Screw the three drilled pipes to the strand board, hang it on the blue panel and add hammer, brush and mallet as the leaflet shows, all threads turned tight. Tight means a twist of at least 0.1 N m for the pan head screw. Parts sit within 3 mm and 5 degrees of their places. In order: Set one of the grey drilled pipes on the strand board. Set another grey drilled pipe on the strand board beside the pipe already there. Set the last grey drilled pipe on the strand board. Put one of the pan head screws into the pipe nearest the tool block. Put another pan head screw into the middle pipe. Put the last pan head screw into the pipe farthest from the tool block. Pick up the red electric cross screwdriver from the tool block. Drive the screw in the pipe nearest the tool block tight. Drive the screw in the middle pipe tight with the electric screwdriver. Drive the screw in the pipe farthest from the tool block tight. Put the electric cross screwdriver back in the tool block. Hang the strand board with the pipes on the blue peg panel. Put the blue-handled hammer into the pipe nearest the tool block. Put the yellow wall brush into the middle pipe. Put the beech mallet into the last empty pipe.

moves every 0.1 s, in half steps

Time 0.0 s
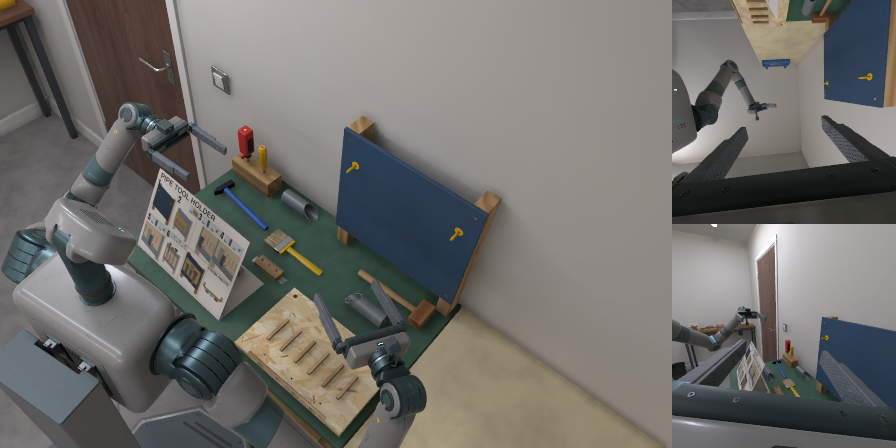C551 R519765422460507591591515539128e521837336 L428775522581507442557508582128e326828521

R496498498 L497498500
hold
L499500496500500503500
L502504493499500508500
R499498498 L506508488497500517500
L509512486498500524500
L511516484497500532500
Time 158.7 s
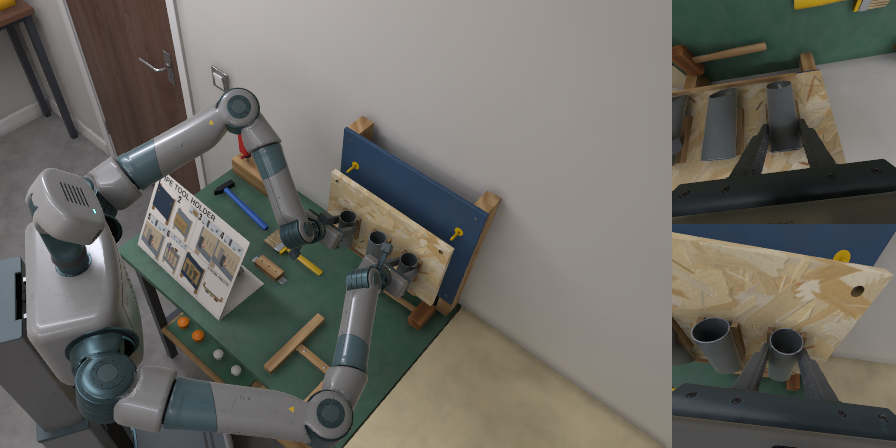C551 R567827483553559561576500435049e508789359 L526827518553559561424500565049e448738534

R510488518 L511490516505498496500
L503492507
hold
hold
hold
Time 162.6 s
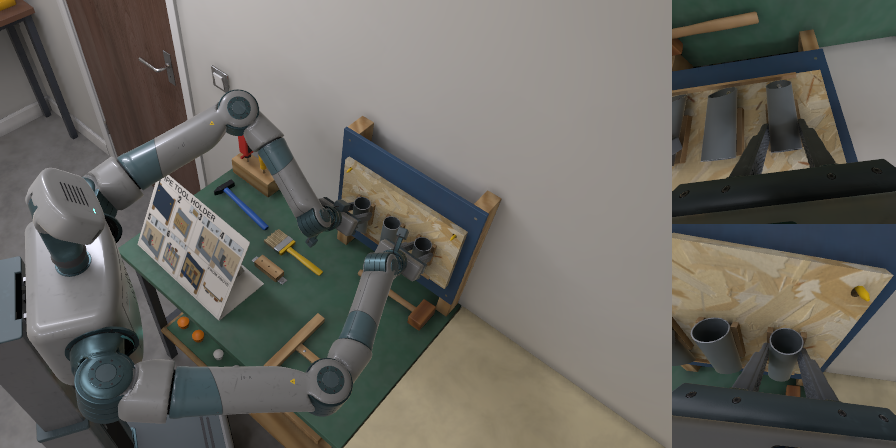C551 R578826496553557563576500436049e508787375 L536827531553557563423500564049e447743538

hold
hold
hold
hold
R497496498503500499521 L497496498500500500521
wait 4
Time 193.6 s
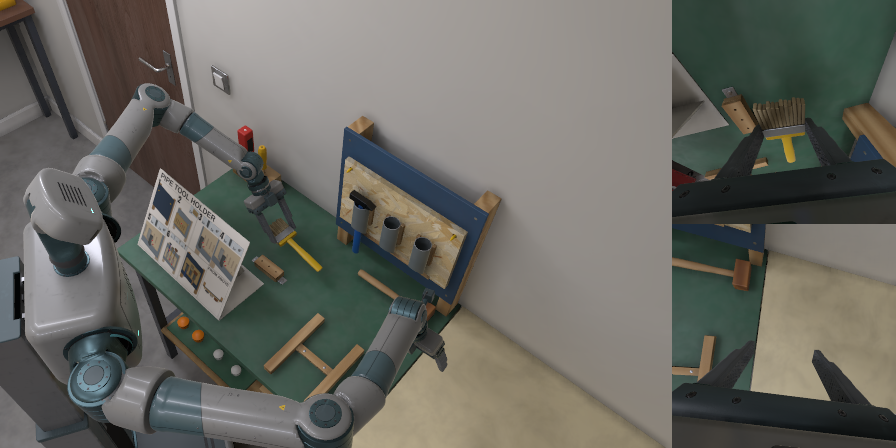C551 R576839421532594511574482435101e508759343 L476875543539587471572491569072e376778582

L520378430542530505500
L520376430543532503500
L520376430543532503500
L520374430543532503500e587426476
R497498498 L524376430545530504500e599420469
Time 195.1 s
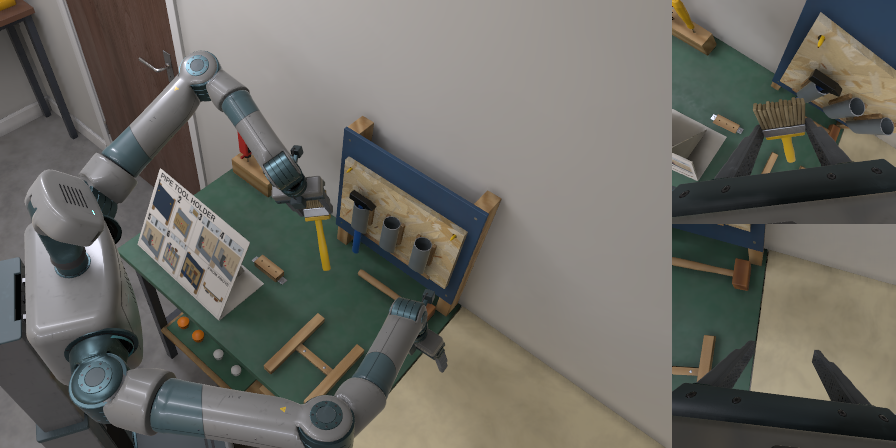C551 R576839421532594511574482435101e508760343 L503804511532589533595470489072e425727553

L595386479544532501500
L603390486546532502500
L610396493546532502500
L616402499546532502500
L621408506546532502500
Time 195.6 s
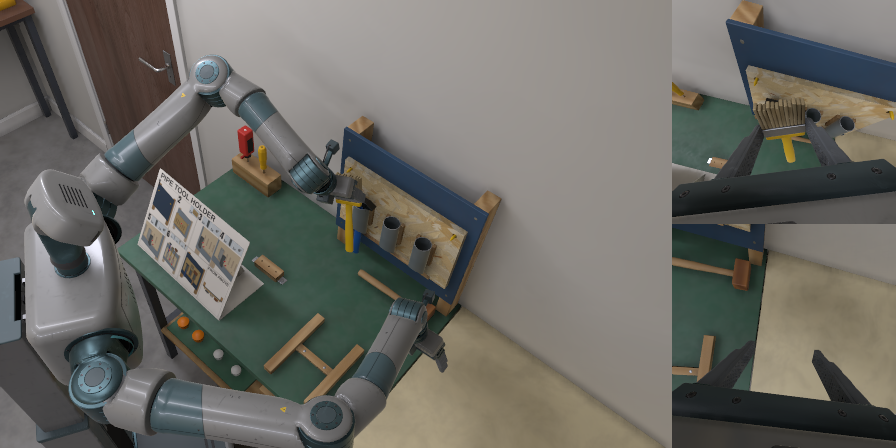C551 R576839420532594511574482435101e508760343 L525783508539577550590480461072e436716534

L624412513544532501500
L626414517544532501500
L620420515542530500500
L608428515538528500500
L587452511531522500500
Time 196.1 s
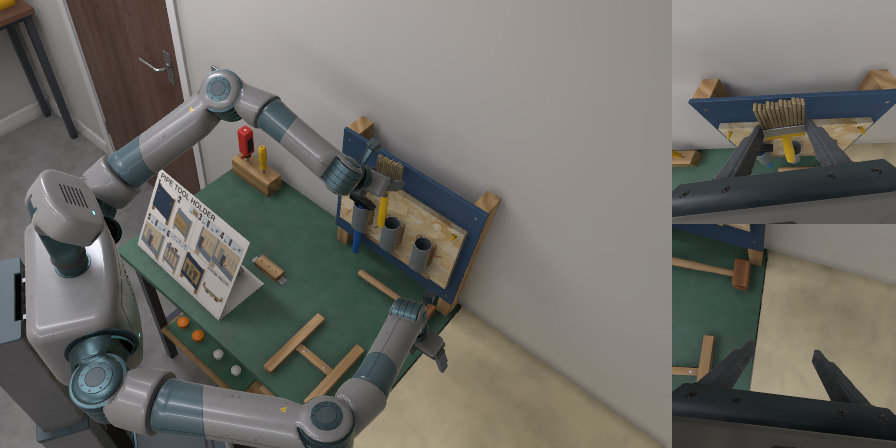C551 R576839420532594511574482435101e508760343 L549768510549563561580496440072e445714519

L560480509522516499500
L535500508513510498500
L515508507
hold
hold
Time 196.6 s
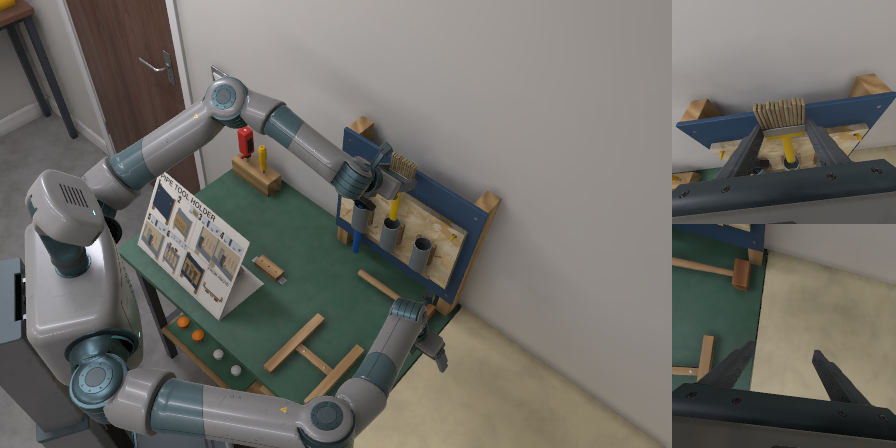C551 R576839420532594511574482435101e508760343 L555767511552558562576500436072e448716515

hold
L497498501
L497502501
L496518502e508510495
L495540504
L497568505
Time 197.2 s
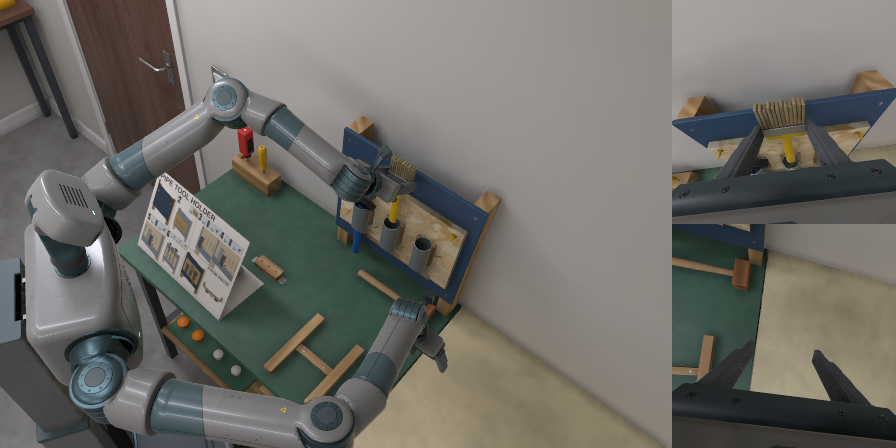C551 R576839420532594511574482435101e508760343 L556771511553558562576500435072e448717515

L497588505
L497604505
L496614502
L496616502
L496614502
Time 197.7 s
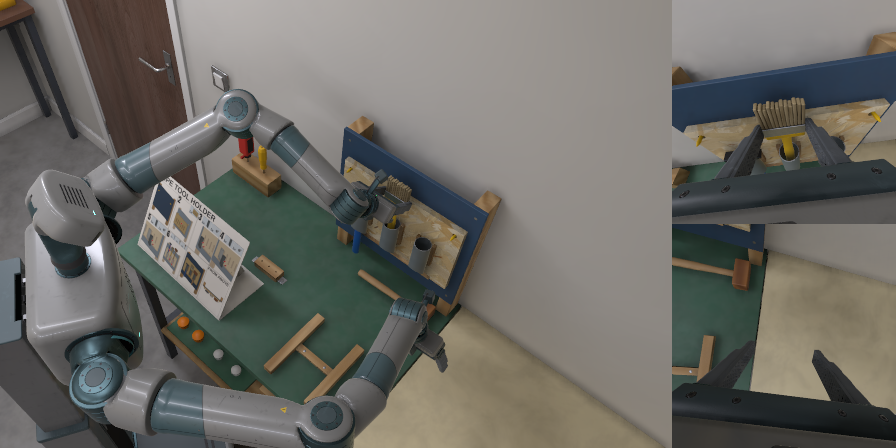C551 R576839420532594511574482435101e508760343 L556792512553558562576500436072e452726517

L496602502
L496586502
L497568501500502500500
L498550503
L498528503
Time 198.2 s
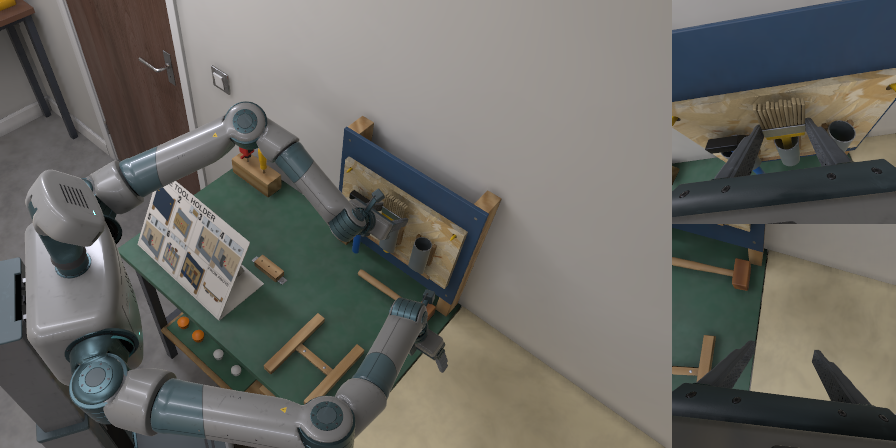C551 R576839420532594511574482435101e508760343 L556808512553558562576500435072e456735517

hold
hold
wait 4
L495498504
hold
hold
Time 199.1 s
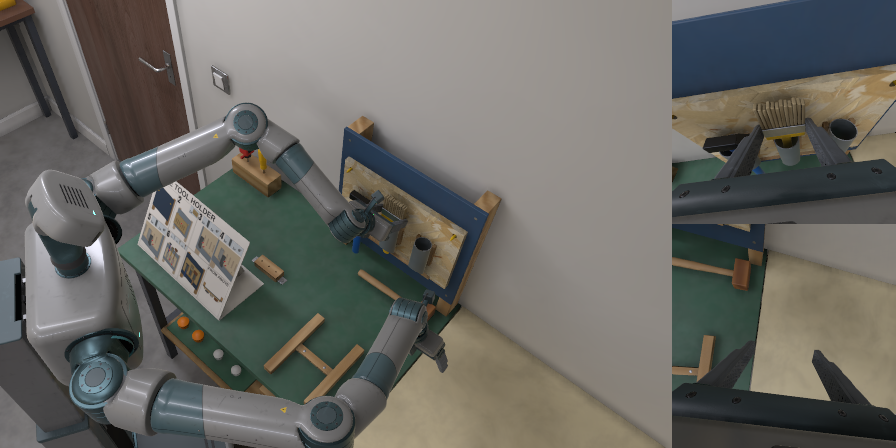C551 R576839420532594511574482435101e508760343 L556809513553558562576500435072e456736518

hold
hold
L497500498
L498504496
L498506496
L497506498
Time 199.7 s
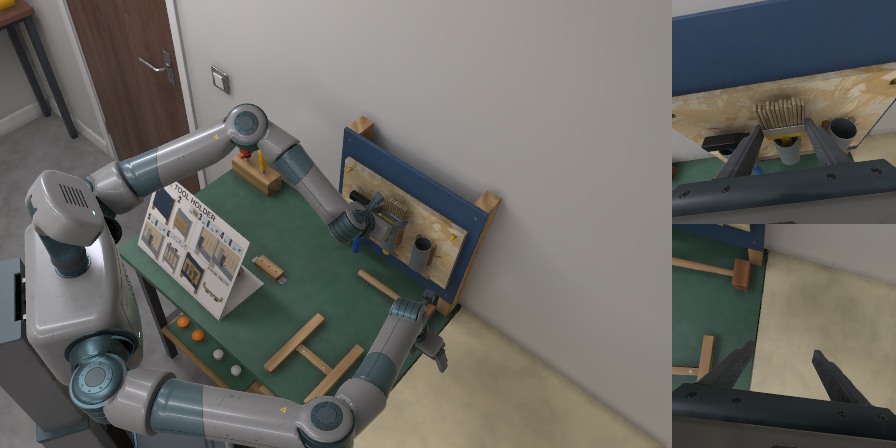C551 R576839420532594511574482435101e508760343 L556810512553558562576500435072e456737517

L496506500501500498500
L496506500
hold
L497502501
hold
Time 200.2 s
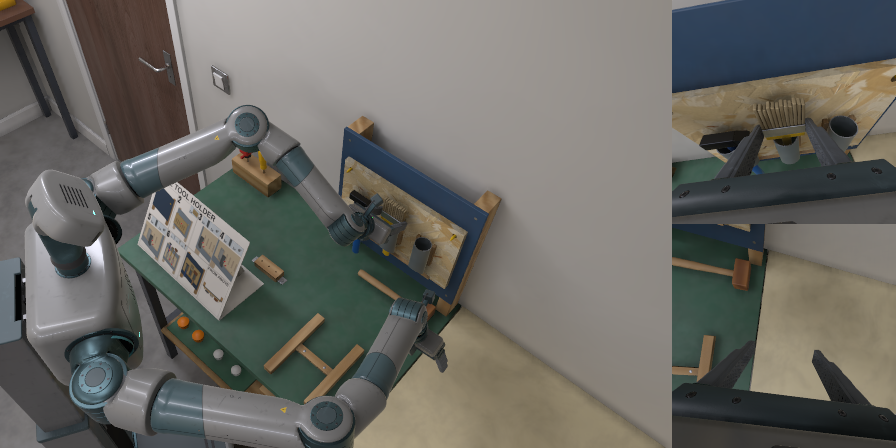C551 R576839420532594511574482435101e508760343 L556811512553557562576500435072e457738517

hold
hold
L496498502500500500514
hold
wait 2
R488496497
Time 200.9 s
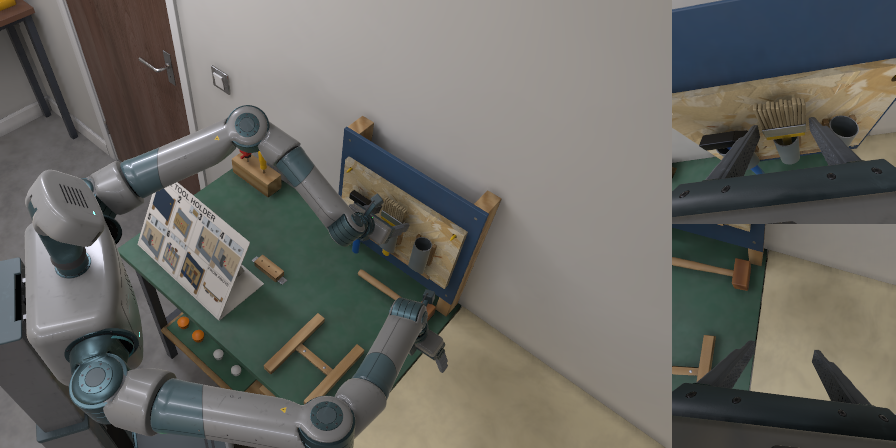C551 R576839420532594511574482435101e508760343 L556811512553557562576500435086e457738517

R472496492
R453496485 L491492495
R435498479 L482482484
R429498477 L469468467
R434498478e491492466 L455452451
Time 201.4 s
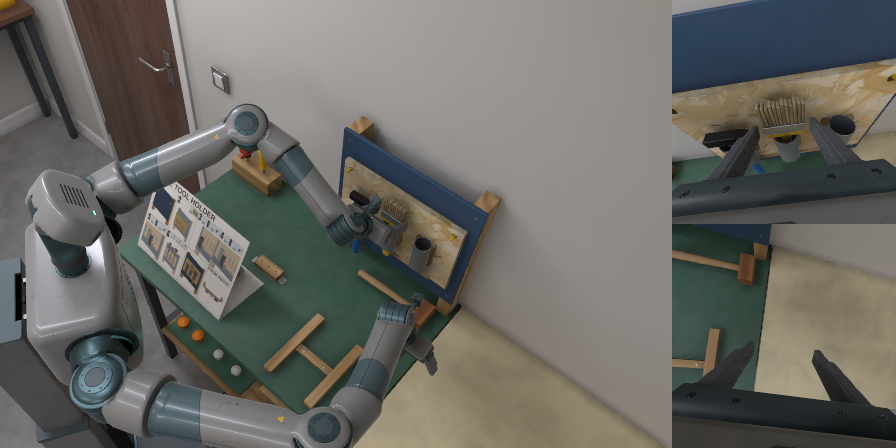C551 R568839418533594511574482435101e506759336 L554809510553557562576500435086e456736517

R449496483e494490480 L436448439
Re496492491 L415450436
R485496498 L402458437
L402466446
L412476455
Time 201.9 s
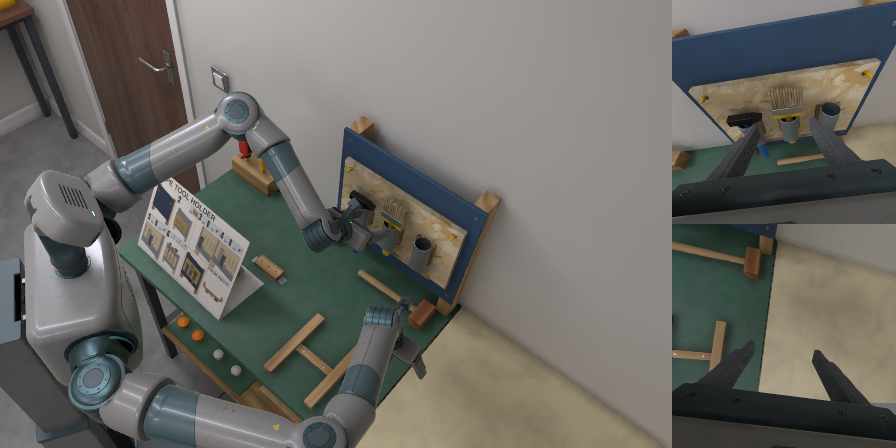C551 R562839415533594511574482435101e505757332 L539800498554557562576500435086e453726516

L428482467e490470489
L449488476e495480490
hold
L484496495
L493498500
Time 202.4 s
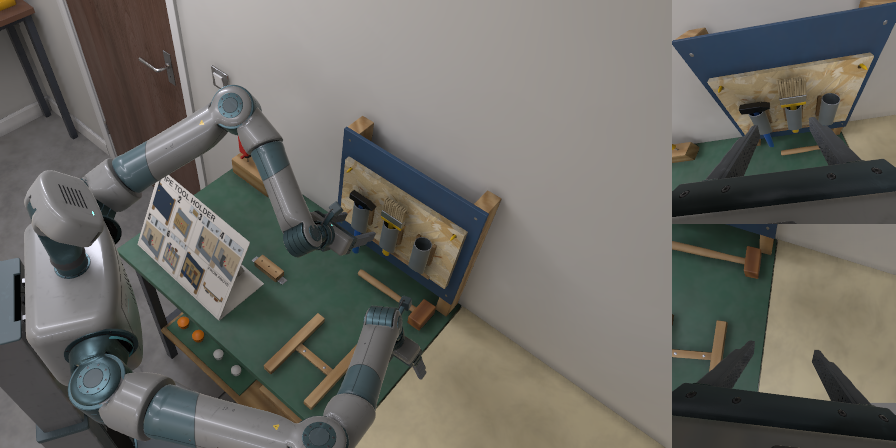C551 R562839415532594511574482435101e505757332 L530798493553557562576500435086e451721515

hold
hold
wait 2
R496498502
R495498504
hold
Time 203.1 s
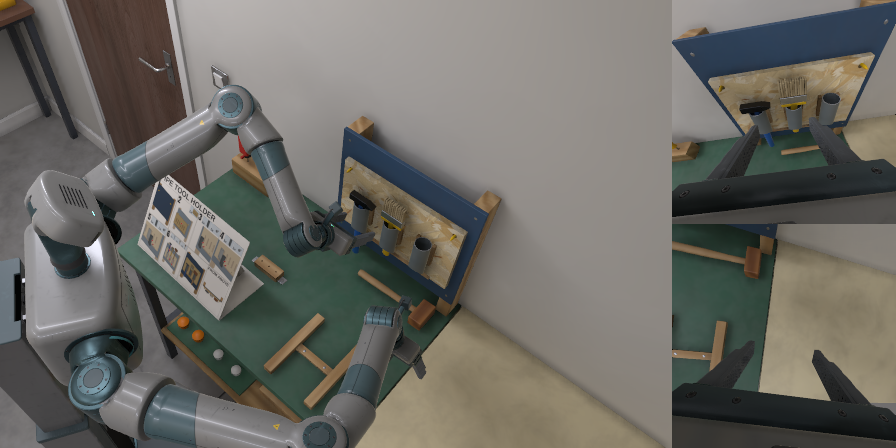C551 R562839416532594511574482435101e505757332 L530798493553557562576500435086e451721514

hold
hold
hold
B501497503
B503489513
B507477527
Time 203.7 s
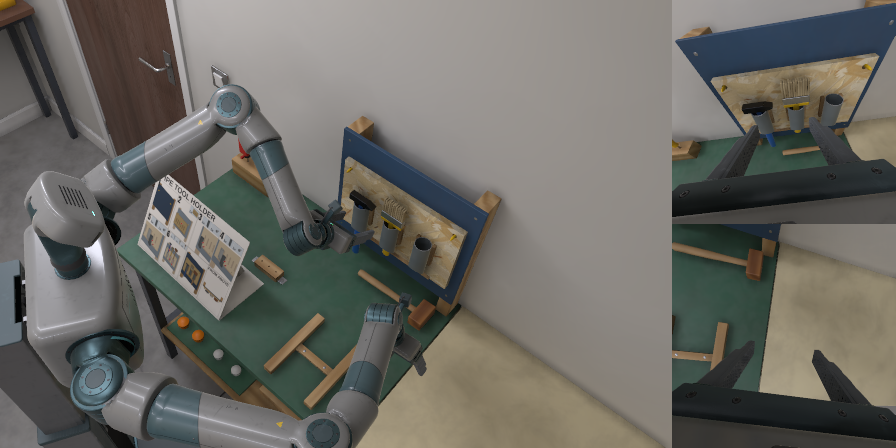C551 R563838419532594512575482437101e507757333 L529798495552557564578500437086e450721514

B511465541
B514455553
B517447563
B520441570
B521438574
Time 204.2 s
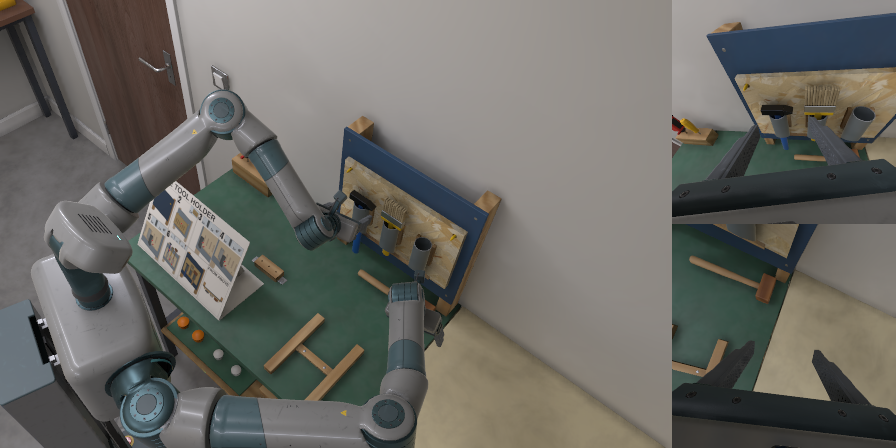C551 R575839439529594518587482454101e536757343 L526798507537557573589500454086e445721510

B521438575
B521440573
B519445567
B516452559
B513461548
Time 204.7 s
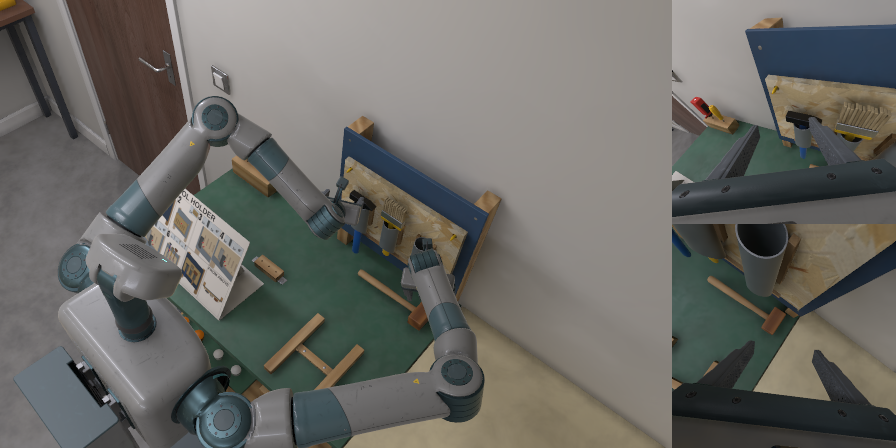C551 R584839465524594524595482476101e568757364 L520798520519557580597500477086e439721503

R493494500 B509471535
B505483520
hold
hold
hold
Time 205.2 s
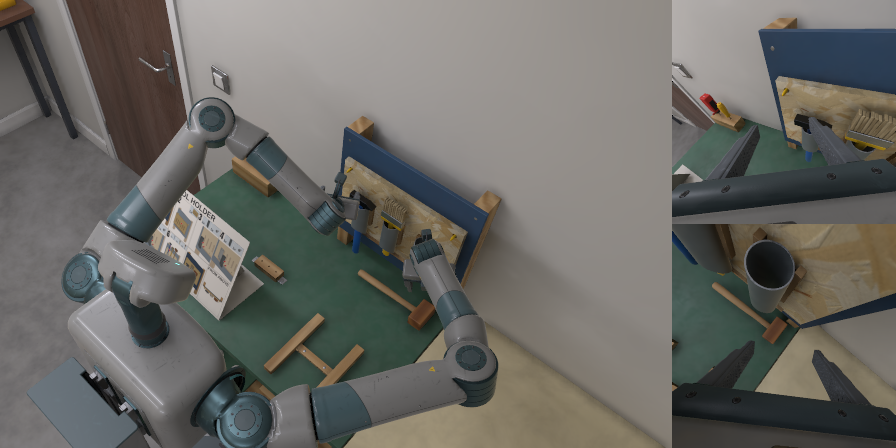C551 R584838471523594526596482480101e577757371 L517798522515557581598500482086e438721501

hold
hold
hold
hold
hold
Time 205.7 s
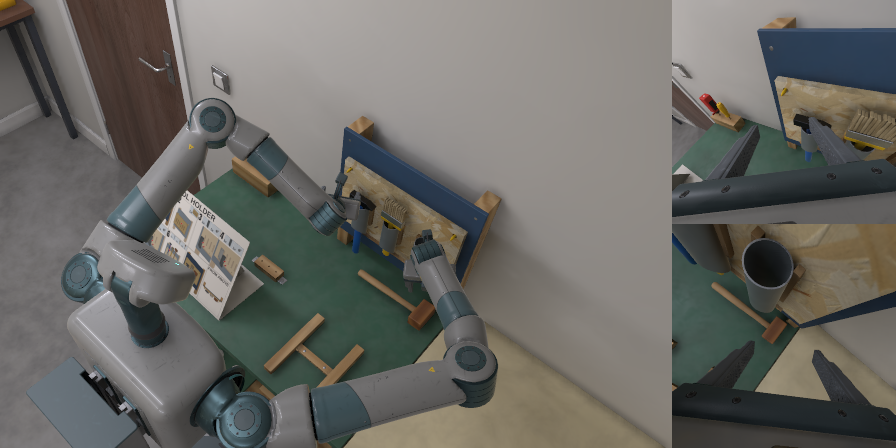C551 R584839471522594526596482480101e577757371 L518798522515557581598500482086e439721501

hold
hold
hold
hold
R510508490500500500460
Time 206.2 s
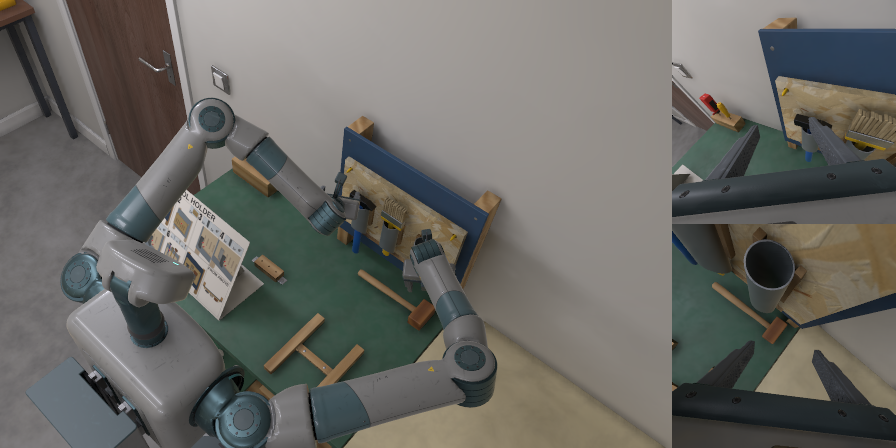C551 R584839471523594526596482480101e577757371 L518798522515557581598500482086e439721501

R524520481500500500460
R544538467501502502460
R560554459502508504481
R570570453503520510500
R572578452504534516500
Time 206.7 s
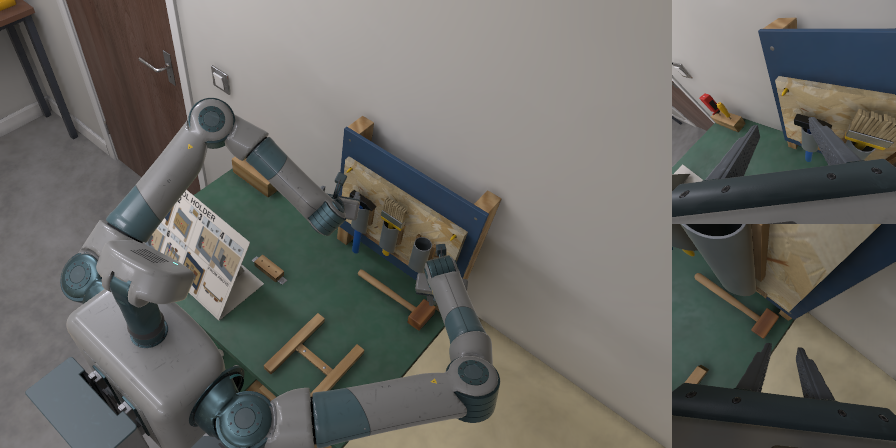C551 R594848464521594525596486475043e578762365 L518798522515557581598500482086e439721501

R555574463504548525500
R533562478507558530500
R511548492506564533500e497534515
R498538501507566535500
R492532506507566535500
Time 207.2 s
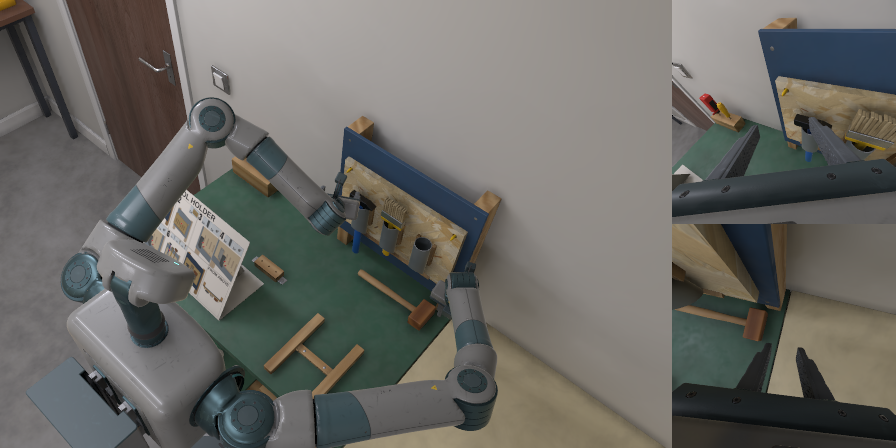C551 R600860461510597523579506439043e578770364 L518798522515557581598500482086e439721501

R489530508509566534500
R488528511509566534500
R487528514507566535500
R482528517507566535500
R477528521507564535500
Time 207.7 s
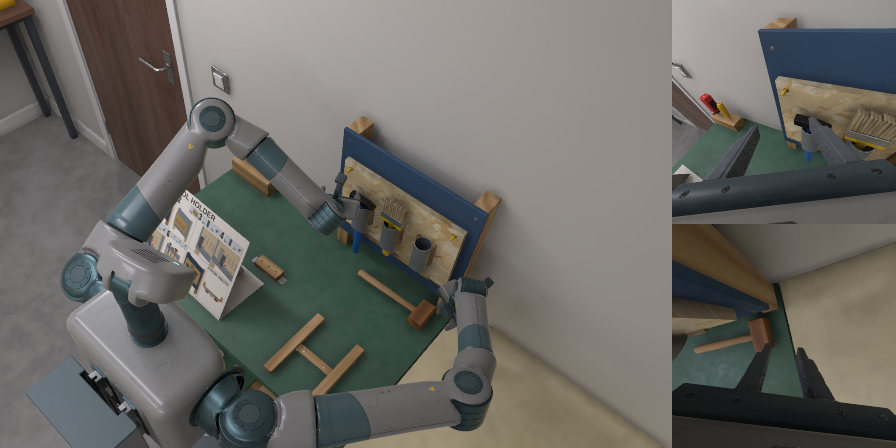C551 R598866464497596526541525412043e578776366 L518798522515557581598500482086e439721501

R473526526507566535500
R469526530507566535500
R464526535507566535500
R459528538509566534500
R456528542509566534500e492528515
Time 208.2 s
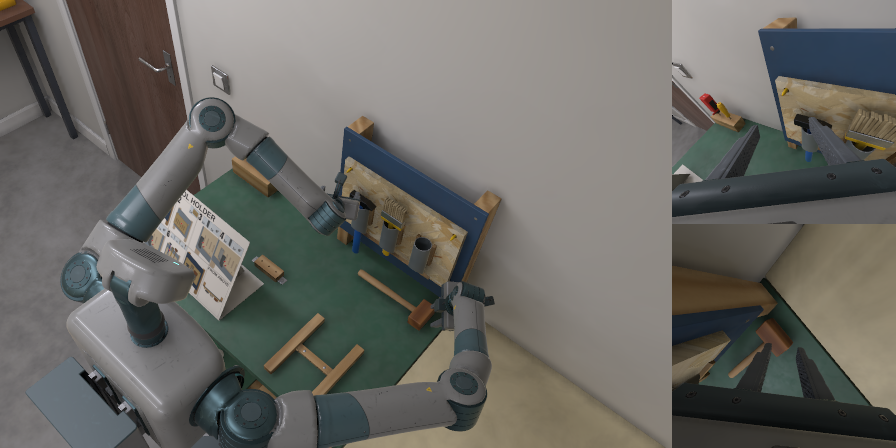C551 R592872470489593535491534406043e577782368 L518798522515557581598500482086e439721501

R454526545510566536500
R453526548508564536500
R451524549508564536500
R453526548507564535500
R452526546507564535500
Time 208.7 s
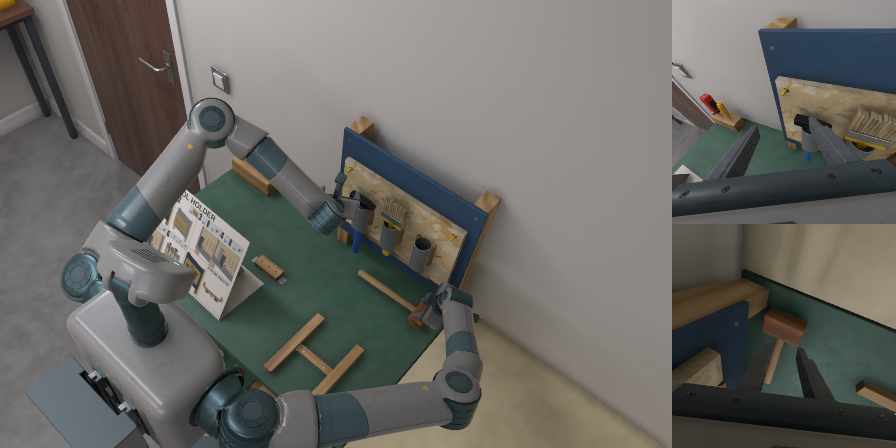C551 R583878480484588546444530423043e575787371 L518798522515557581598500482086e439721501

R457522543507560530500
R462520539506554528500
R469514530505542522500
R477510521505532518500
R486504512503520510500
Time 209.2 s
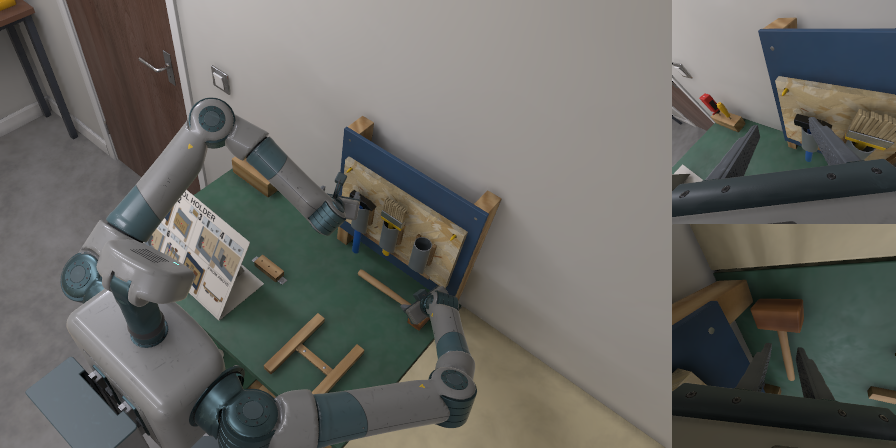C551 R578882486486583554419521446043e574791373 L518798522515557581598500482086e439721501

hold
R495498503
hold
hold
L496498500
R493506504
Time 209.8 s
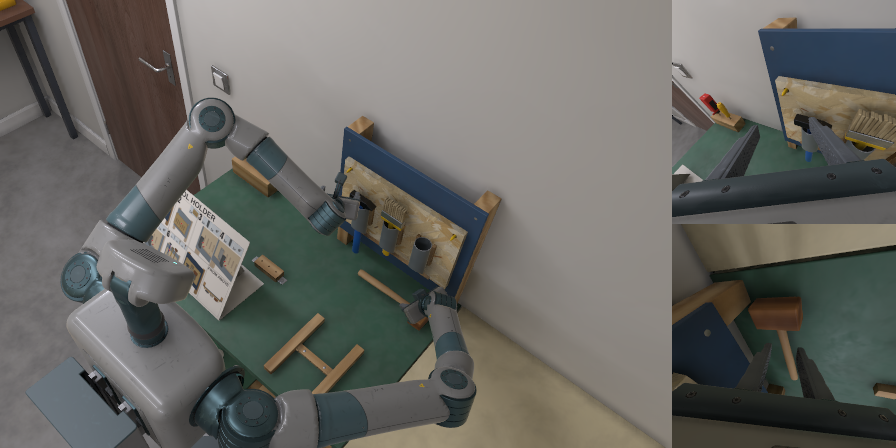C551 R577882487486583555417520448043e574791373 L518798522515557581598500482086e439721501

R491520512
R487538523
R484552534
R485556535
R487550534
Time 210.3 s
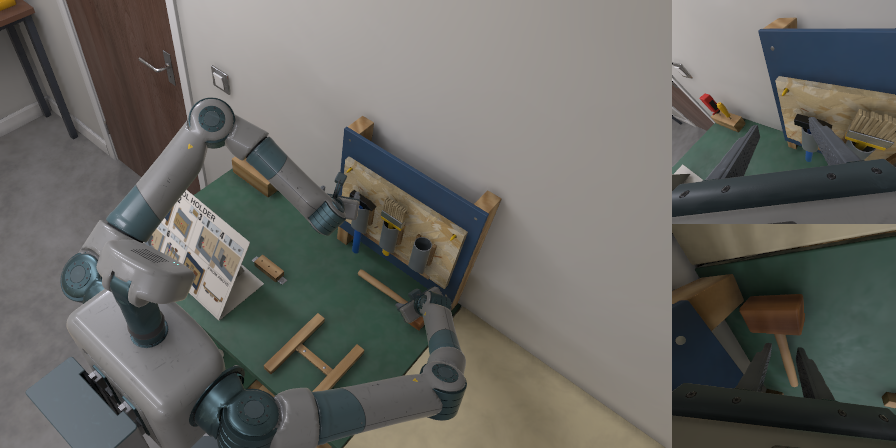C551 R575891492486583554417520448043e571796379 L518798522515557581598500482086e439721501

R489540526
R492530523
R492522515
hold
hold
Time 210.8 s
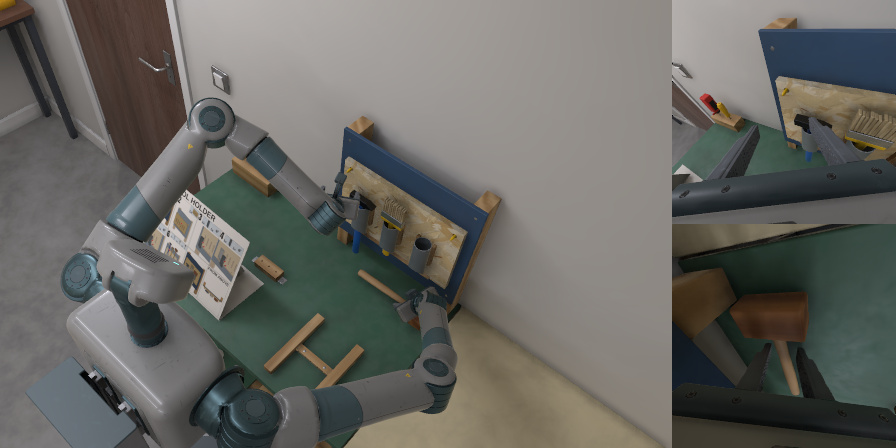C551 R574896496486583554417520448043e567802384 L518798522515557581598500482086e439721501

R496500500
hold
hold
R497500499500498500483
R495500498
R487500489
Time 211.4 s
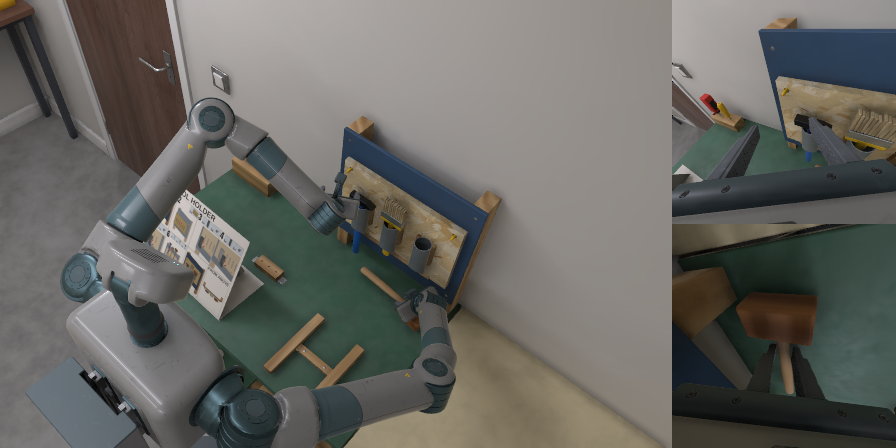C551 R574896496486583555417520447027e567802385 L518798522515557581598500482086e439721501

R478502476
R468502465
R463502456
R459500454
R460496456
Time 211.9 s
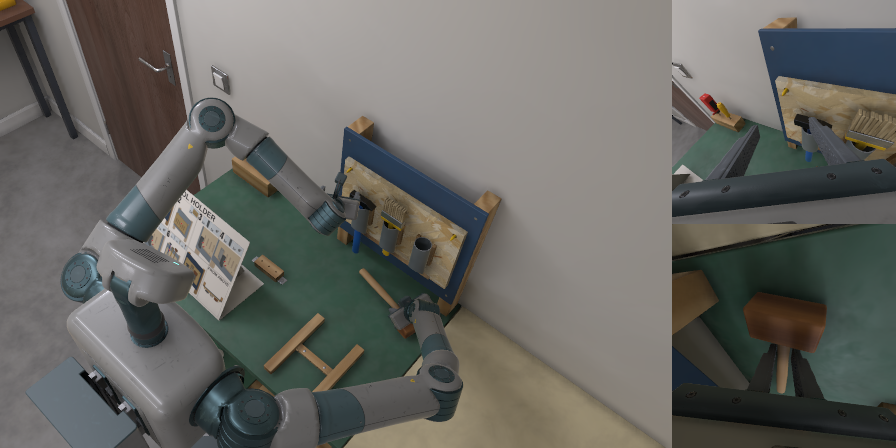C551 R569897489486583554417520448026e570800379 L518798522515557581598500482086e439721501

R467496463
R476496477500500500500e507488492
hold
hold
hold
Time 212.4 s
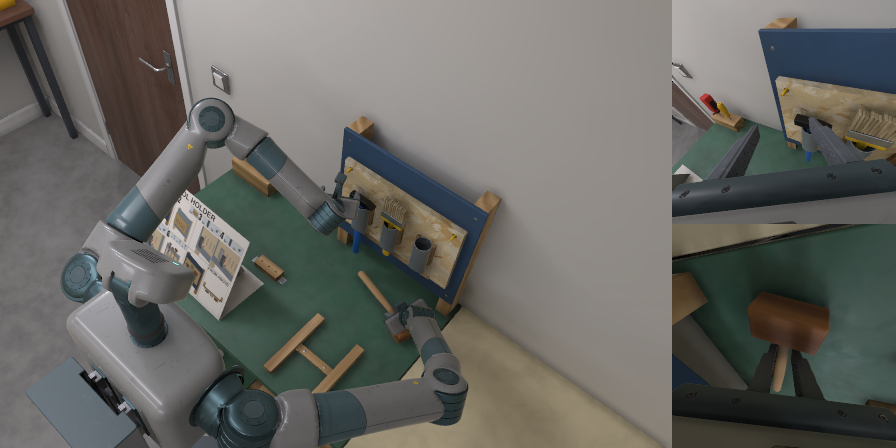C551 R565897486486583555417521448026e572796376 L518798522515557581598500482086e439721501

hold
R492496493
R487494484500502500500
R488482477
R497468472
R512448468498500501500
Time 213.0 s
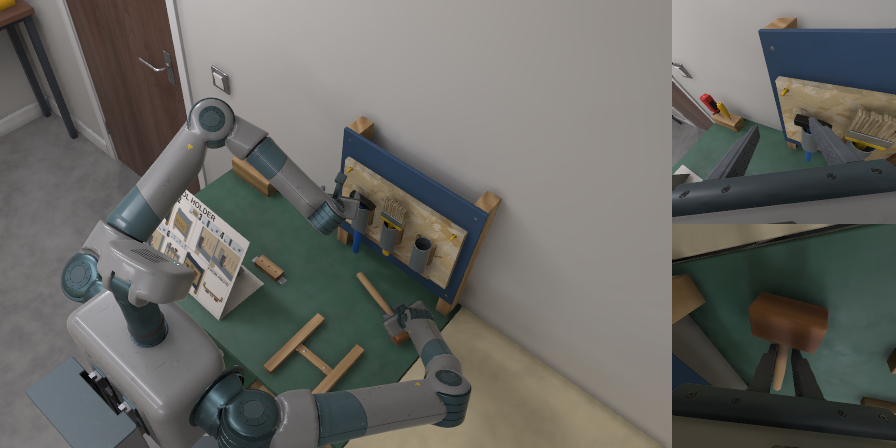C551 R564895483486583555417520448026e573794373 L518798522515557581598500482086e439721501

R530436468497500504500
R559442484493498508500
R582452497491496514500
R585466481489494517500
R567472451488494520500
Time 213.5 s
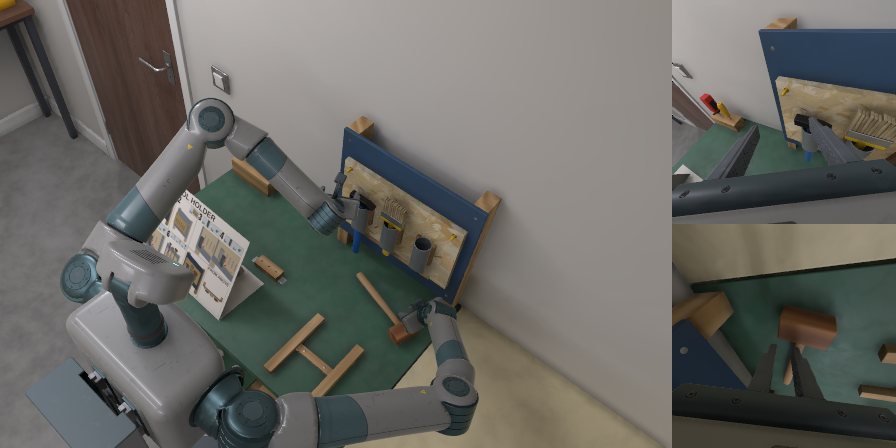C551 R576886480481584551417513446026e575792369 L518798522515557581598500482086e439721501

R535478422489496517500
R507480412492498515500
R489486420492498511500
R485490438495498507500
R488494461496498505500
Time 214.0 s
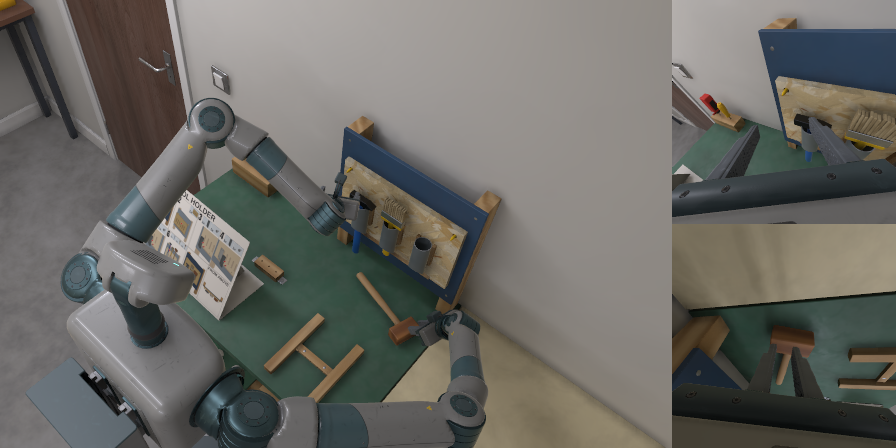C551 R580883465471584545417502444026e577791359 L518798522515557581598500482086e438721501

hold
hold
hold
hold
hold
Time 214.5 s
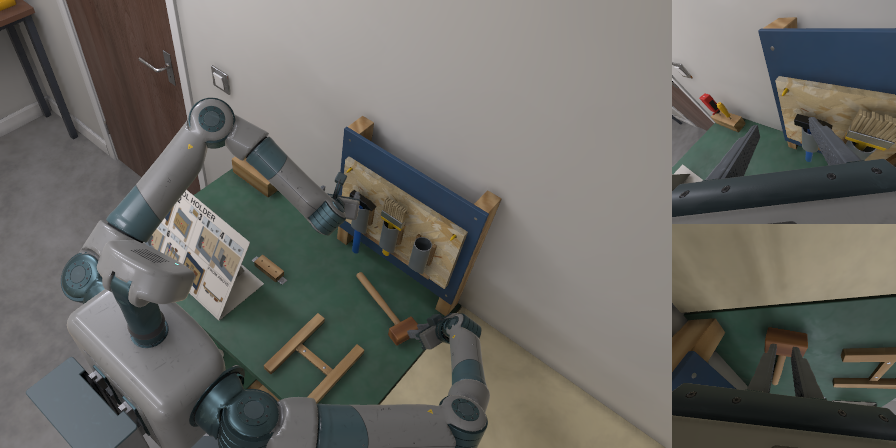C551 R579883462470585544417500444026e577791357 L518798522515557581598500482086e438721501

R496496500500500500540
R496496500500500500540
R496498500500500500540
R497498499500500500540
R497498499500500500533
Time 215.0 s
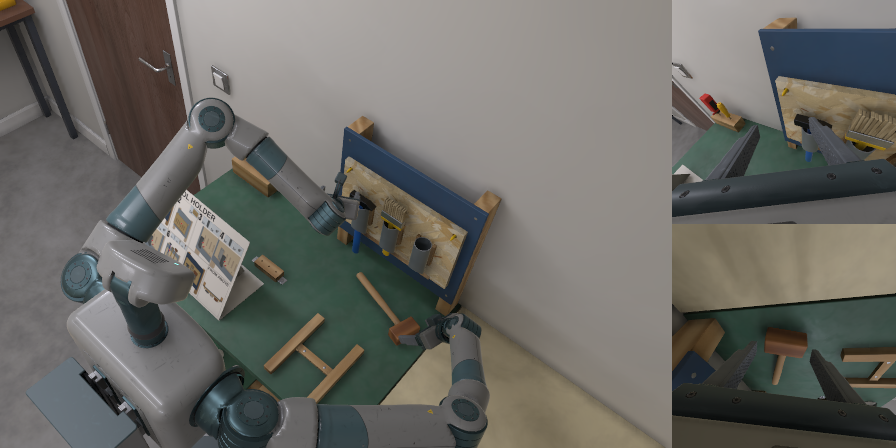C551 R579883462470584544417500444106e577791357 L518798522515557581598500482086e438721501

hold
R493504504
R484518513500502500500
R476536522500504500500
R469552530
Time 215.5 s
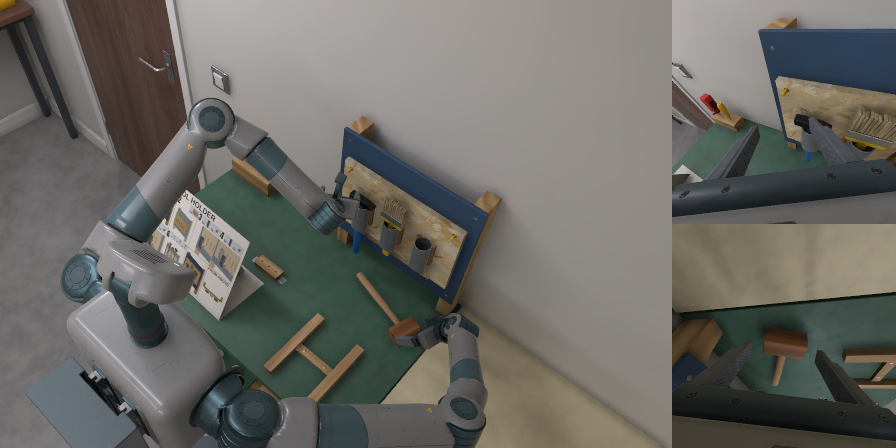C551 R578885464470584545417500444110e577792359 L518798522515557581598500482086e438721501

R470558532500504500500
R472552529
R480542522
R483534518
R489524513
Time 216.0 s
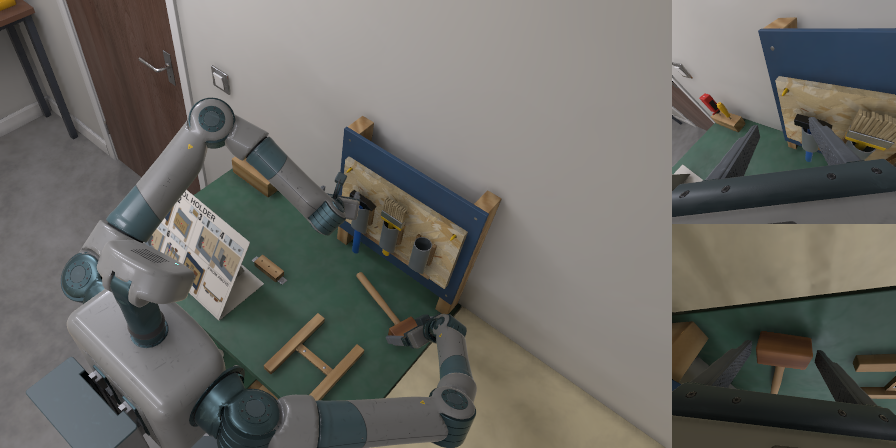C551 R573895469470584545416499446110e574798365 L518798522515557581598500482086e438721501

R491514509
hold
hold
R497498499
hold
R497498499500500500460
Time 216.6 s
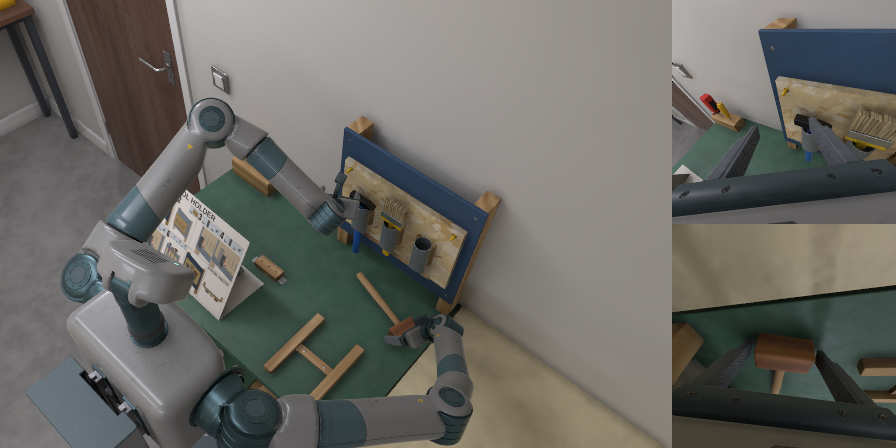C551 R573897471471584545416500446110e573800367 L518798522515557581598500482086e439721501

R497498499500500500460
R497496499500500500460
R497496499500500500490
R497496499500500500490
R497496499500500500490
R497494499
R497478499
R495456498
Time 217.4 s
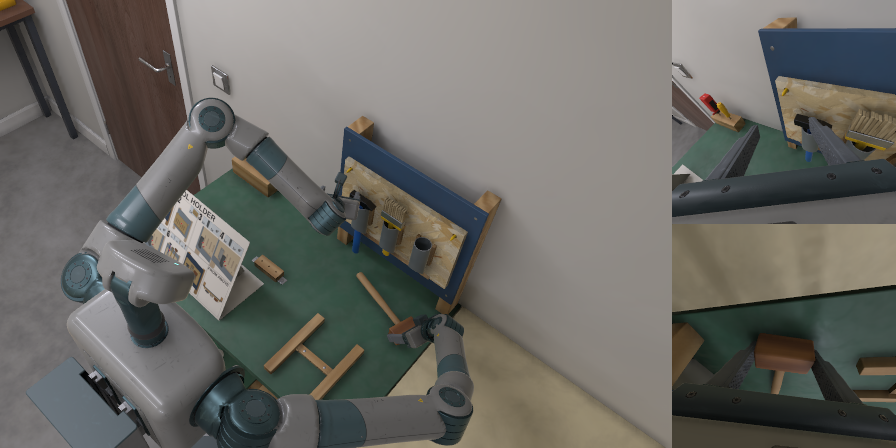C551 R573896470471584545416499446088e573800367 L518798522515557581598500482086e438721501

R489428492
R480408479
R461402457
R443402435
R432398428
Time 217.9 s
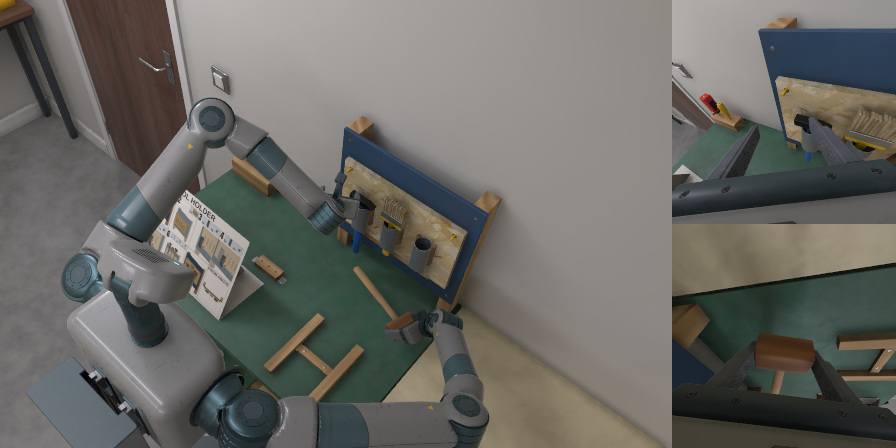C551 R567880464472585545416500446088e578788358 L518798522515557581598500482086e438721501

R432390432
R440376448e512422437
R449366464e508424451
R457360475
R462356480
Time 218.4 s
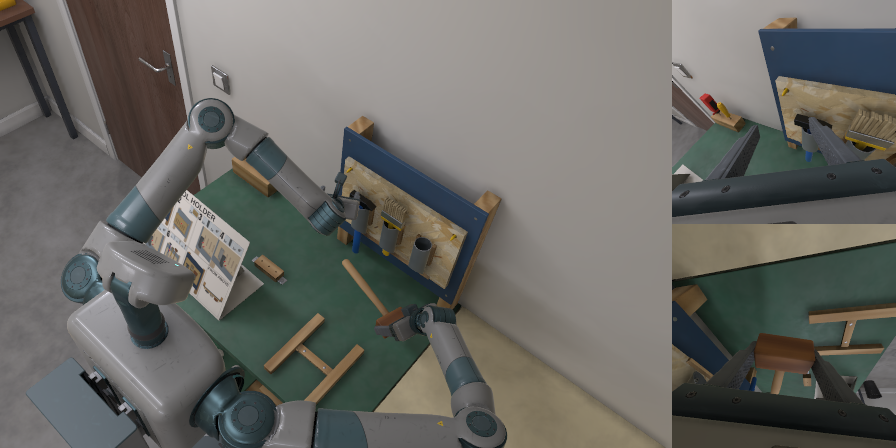C551 R557855455471584545416500446088e580773344 L518798522515557581598500482086e438721501

R464356483
R464354483500498500500
R466354487500494496500
R469354489501490488500
R476354497500482479500e493422508
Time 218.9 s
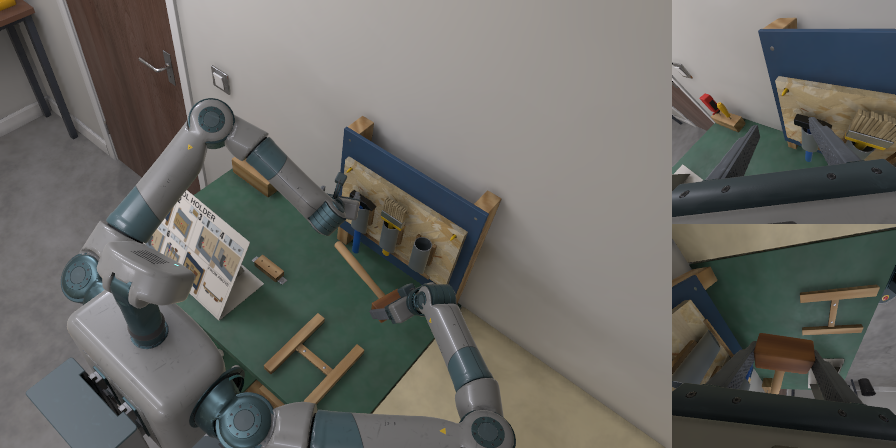C551 R551828452473586544417503444088e580761338 L518798522515557581598500482086e438721501

R483354502497474470500e492418527
R492360511497464461500e489410542
R501368518497458452500
R508380523497454445500
R511390526497452443500
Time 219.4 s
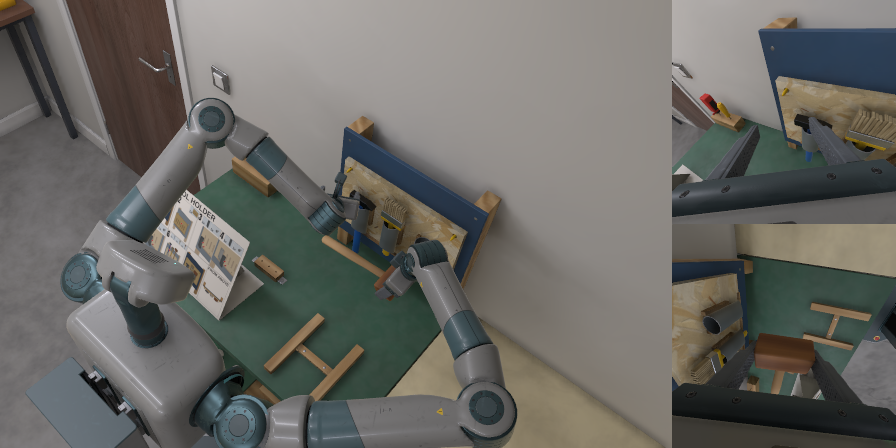C551 R551802455489592537438523425088e577744345 L518798522515557581598500482086e438721501

R514394526498452442500
R515398528497452443500
R517400532498452442500
R520402537498452442500
R524406544498452442500e469438548
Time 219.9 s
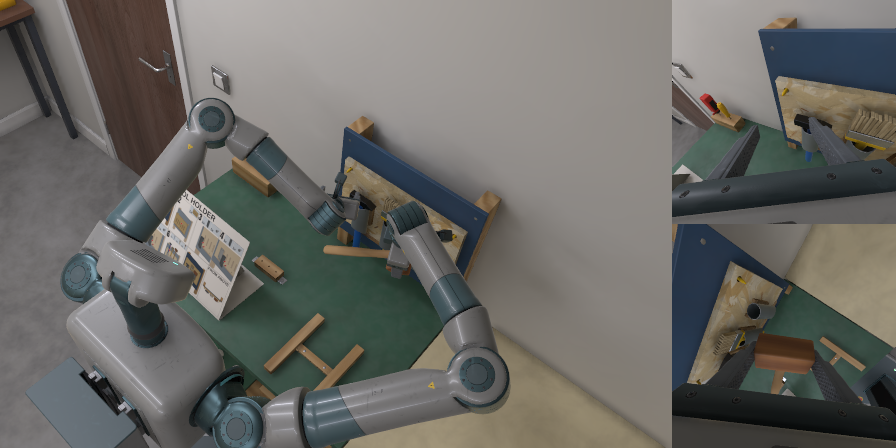C551 R555783461513592536479538410088e572730355 L518798522515557581598500482086e439721501

R528410548497452443500e468442547
R534414554497452443500
R537416560498452442500
R540420567498452442500
R545422571498452442500
